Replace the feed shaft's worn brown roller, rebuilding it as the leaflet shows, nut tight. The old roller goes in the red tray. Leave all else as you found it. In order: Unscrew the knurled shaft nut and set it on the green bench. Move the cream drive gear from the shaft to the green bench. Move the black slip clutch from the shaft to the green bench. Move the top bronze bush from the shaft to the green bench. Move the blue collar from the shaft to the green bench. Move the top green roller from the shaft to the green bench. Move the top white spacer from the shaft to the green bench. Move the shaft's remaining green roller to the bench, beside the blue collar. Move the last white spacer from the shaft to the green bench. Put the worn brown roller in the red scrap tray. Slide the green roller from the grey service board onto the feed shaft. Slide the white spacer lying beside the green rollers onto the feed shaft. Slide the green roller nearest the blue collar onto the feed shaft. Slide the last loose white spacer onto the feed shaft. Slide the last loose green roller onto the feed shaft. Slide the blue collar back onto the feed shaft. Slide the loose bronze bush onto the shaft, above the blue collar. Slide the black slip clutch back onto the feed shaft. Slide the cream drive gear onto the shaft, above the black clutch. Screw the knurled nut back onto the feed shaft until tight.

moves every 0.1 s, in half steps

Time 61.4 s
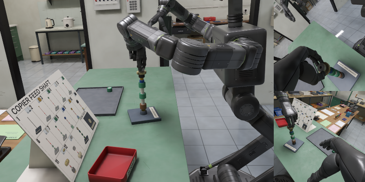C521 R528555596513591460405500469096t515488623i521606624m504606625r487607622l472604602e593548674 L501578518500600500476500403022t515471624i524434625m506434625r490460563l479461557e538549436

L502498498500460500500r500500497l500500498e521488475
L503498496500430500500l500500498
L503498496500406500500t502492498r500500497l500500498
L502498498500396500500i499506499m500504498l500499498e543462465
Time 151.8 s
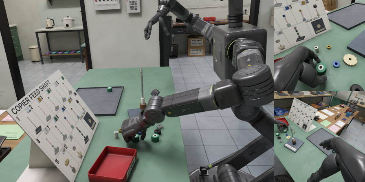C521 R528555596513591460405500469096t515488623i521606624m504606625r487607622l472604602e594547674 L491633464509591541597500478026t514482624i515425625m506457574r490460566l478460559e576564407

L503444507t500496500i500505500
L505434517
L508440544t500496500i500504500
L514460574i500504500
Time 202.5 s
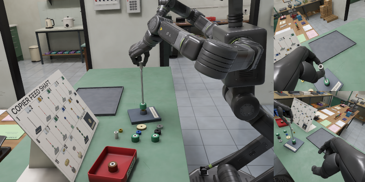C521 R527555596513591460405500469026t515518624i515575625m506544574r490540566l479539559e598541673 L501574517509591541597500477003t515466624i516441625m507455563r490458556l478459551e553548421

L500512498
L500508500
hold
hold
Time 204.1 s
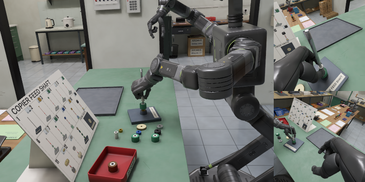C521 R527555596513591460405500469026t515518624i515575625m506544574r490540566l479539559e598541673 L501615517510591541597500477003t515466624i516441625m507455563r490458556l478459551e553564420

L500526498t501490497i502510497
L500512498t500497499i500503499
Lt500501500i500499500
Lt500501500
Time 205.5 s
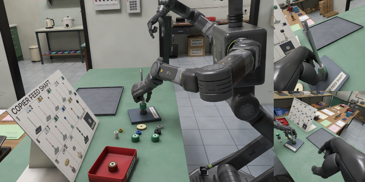C521 R527555596513591460405500469026t515518624i515575625m506544574r490540566l479539559e598542673 L501617517509591541597500477014t515474624i515433625m506457572r490460564l479461557e553565420

Lm500500502r500500502l500500502
Lr500500502
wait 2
L500498492
L497496481
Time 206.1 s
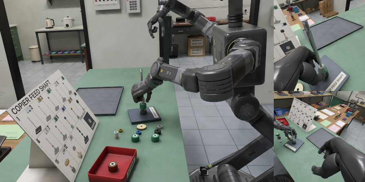C521 R527555596513591460405500469026t515518624i515575625m506544574r490540566l479539559e598541673 L501617517509591541597500477014t515474624i515433625m506457574r490460566l479461559e553565420

L493496462
L488496443t500503500i500497500
L483500419t500509500i500491500e551488467
L482506401
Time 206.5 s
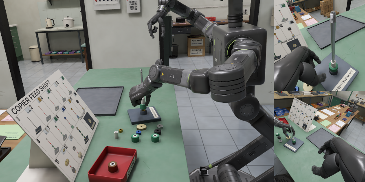C521 R527555596513591460405500469026t515518624i515575625m506544574r490540566l479539559e598542673 L499617507509591541597500477019t515477624i515429625m506457574r490460566l479461559e560564415

L480512390
L484520391
L484524391
L484526391
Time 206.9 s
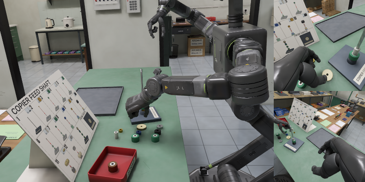C521 R528555596513591460405500469026t515518624i515575625m506544574r490540566l479539559e598542673 L495621483509591541597500478027t515482624i515424625m506457574r490460566l479461559e572564409

L483524395
L484524401
L490518425
L494512448
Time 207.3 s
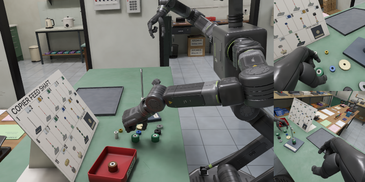C521 R528555596513591460405500469026t515518624i515575625m506544574r490540566l479539559e598542673 L492625466509590542597500478027t515483624i515424625m506457574r490460566l479461559e579565406

L497504475
hold
hold
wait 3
L501498504
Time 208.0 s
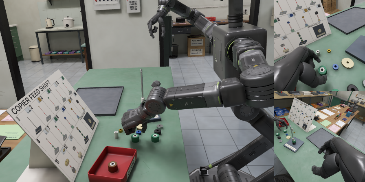C521 R528555596513591460405500469026t515518624i515575625m506544574r490540566l479539559e598542673 L492626464509591541597500477027t515483624i515424625m506457574r490460566l479461559e580565406

hold
hold
L500500500
hold
hold
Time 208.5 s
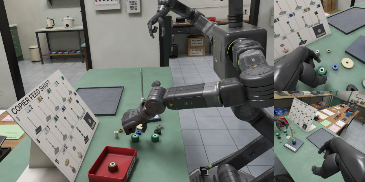C521 R528555596513591460405500469026t515518624i515575625m506544574r490540566l479539559e598542673 L492626464509591541597500477027t515483624i515424625m506457574r490460566l479461559e579565406

L498504500
L496512499
L496526501
L496536501
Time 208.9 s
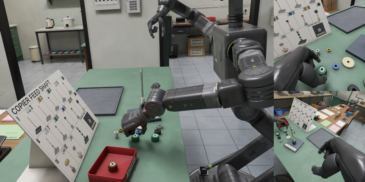C521 R528555596513591460405500469026t515518624i515575625m506544574r490540566l479539559e598542673 L491628464509591541597500477027t515483624i515424625m506457574r490460566l479461559e578566406

L498536500
L498528500
L500514500
hold
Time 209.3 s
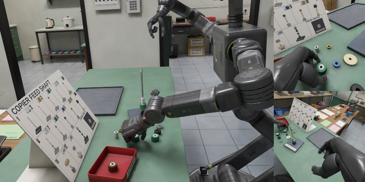C521 R528555596513591460405500469026t515518624i515575625m506544574r490540566l479539559e598542673 L491635464510591541597500477027t515483624i515424625m506457574r490460566l479461559e577567407

hold
Lt500497500i500503500
L500498500t500492500i500508500
Lt500498500i500502500
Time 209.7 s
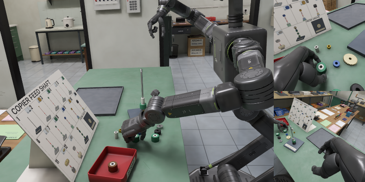C521 R528555596513591460405500469026t515518624i515575625m506544574r490540566l479539559e598542673 L491635464509591541597500477020t515478624i515429626m506457574r490460566l479461559e577567407

Lt500494499i500506499m500500499r500500499l500500499
Lt500498500i500504500m500499500r500500501l500500501
Lt500497500
Lt500498501i500499500m500500501r500500501
Lt500498500i500504499r500500499l501500499
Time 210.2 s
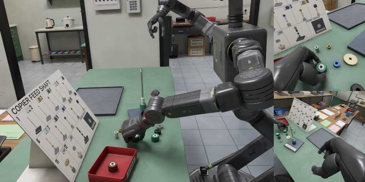C521 R528555596513591460405500469026t515518624i515575625m506544574r490540566l479539559e598542673 L491635464509591541597500477017t515476624i515431626m506456574r490460567l478461560e577567407

Lt501492498i501509497m500500497r500500497l501500497
Lt501488497i502514497m500500497
Lm500500497r500500497l501500497
Lt501487497m500500497r500500497l501500497
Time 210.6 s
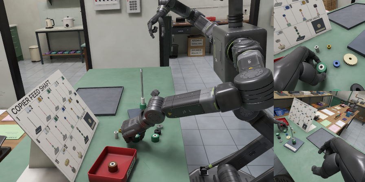C521 R528555596513591460405500469026t515518624i515575625m506544574r490540566l479539559e598542673 L491635464509591541597500477015t515475624i516433625m507456571r490460563l479461557e577567407

Li501513497m500500497r500500497
Lt501486497m500500497r500500497l500500498
Lm500500497r500500497l500500498
hold
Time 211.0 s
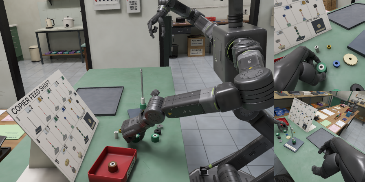C521 R528555596513591460405500469026t515518624i515575625m506544574r490540566l479539559e598542673 L491635464509591541597500477014t515474624i515434625m507456568r490460560l479461554e577567407

L500490500m500500497r500499498l500499498
L500474500
L501444504t501487497i502513496m500500497r499499498
L502414509
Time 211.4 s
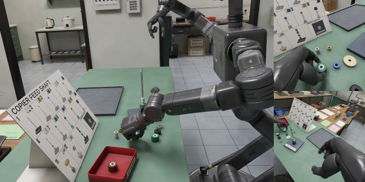C521 R527555596513591460405500469026t515518624i515575625m506544574r490540566l479539559e598542673 L491630464509591541597500477014t515474624i515433625m507456564r490460558l479460552e578566407

L504392521m500499498r500499499l500499499
L507386536e503476496
L512390553
L514396566r499498499l500499499
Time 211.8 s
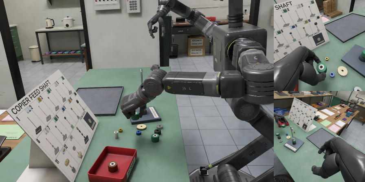C521 R528555596513591460405500469026t515518624i515575625m506544574r490540566l479539559e598542673 L492612469509591541597500478015t515474624i516434625m507455563r490459557l478459551e579562406

L514402574
L514404576
L514402578
L514404576
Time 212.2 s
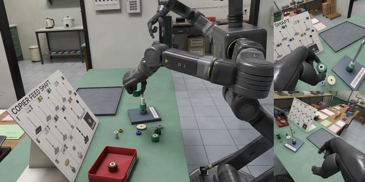C521 R528555596513591460405500469026t515518624i515575625m506544574r490540566l479539559e598542673 L495591484509591541597500478015t515474624i516434625m507455562r490457556l478458550e573559408

L515408580
L516418589e445460532
L520436599e440456539
L520458608e436456545
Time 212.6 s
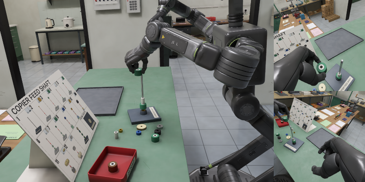C521 R528555596513591460405500469026t515518624i515575625m506544574r490540566l479539559e598541673 L498575501509591541597500478015t515474624i516434625m507455562r490457556l478458550e563551414

L520482599
L514492574
L510500545
hold
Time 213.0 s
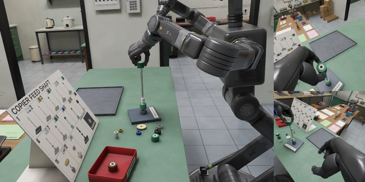C521 R527555597513591460405500469026t515518624i515575625m506544574r490540566l479539559e598541673 L500573517509591541597500478015t515474624i516434625m507455562r490457556l478458550e554547421

hold
hold
hold
hold
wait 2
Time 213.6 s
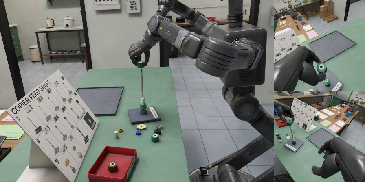C521 R527555596513591460405500469026t515518624i515575625m506544574r490540566l479539559e598541673 L500573517509591541597500477015t515474624i516434625m507455562r490457556l478458550e553547421

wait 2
L502500498
L502502498
L502508498
L502510500
L502512500
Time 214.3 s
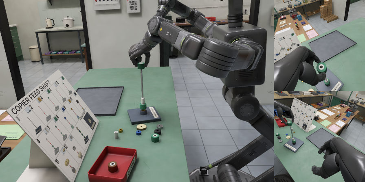C521 R528555596513591460405500469026t515518624i515575625m506544574r490540566l479539559e598541673 L501574517509591541597500477015t515474624i516434625m507455562r490457556l478458550e553547421

L500512500
L500508498
Lt502487497
hold
